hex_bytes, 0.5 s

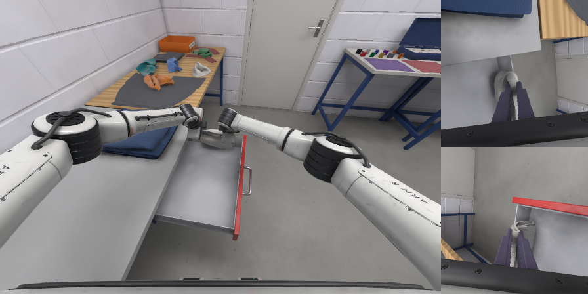R 53 515 553, 10 80 59, -14 59 -79, 12. L -91 515 579, 10 80 59, 14 -60 79, 11. Base. Head 0 48. Camera 1326, 0 74 67, 100 0 0

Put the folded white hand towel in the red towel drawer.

802AC07CA8437F5803F557FE5347C57C47F77F2F1B800800800800800
